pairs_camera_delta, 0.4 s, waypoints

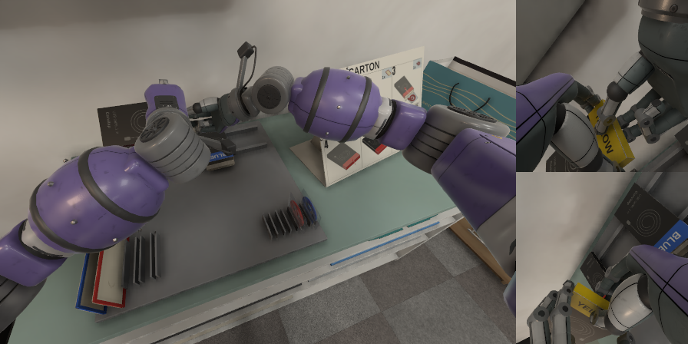R -175 -120 458, -98 19 -11, -10 6 99, 9, tips 15 35 124, 23 58 125, 7 59 125, -10 43 56. L -186 -116 452, -39 9 92, 17 99 -3, 82, tips 16 0 125, 24 -98 126, 7 -97 125, -10 -43 55. Base. Head -19 49. Camera 488, 0 -65 -76

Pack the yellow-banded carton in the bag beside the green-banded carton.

R: position x=+0 y=+0 z=+0 grip=-9 thumb thumb_x=+2 thumb_y=+20 thumb_z=-7 index index_x=-2 index_y=-10 index_z=-4 middle middle_x=-1 middle_y=-9 middle_z=-4 ring ring_x=+0 ring_y=+0 ring_z=+0 | L: position x=+0 y=+0 z=-1 grip=+5 thumb thumb_x=-1 thumb_y=+2 thumb_z=+0 index index_x=+0 index_y=-2 index_z=+0 middle middle_x=+0 middle_y=-3 middle_z=+0 ring ring_x=+0 ring_y=+0 ring_z=+0 | base forward=+0 left=+0 turn_left=+0.0
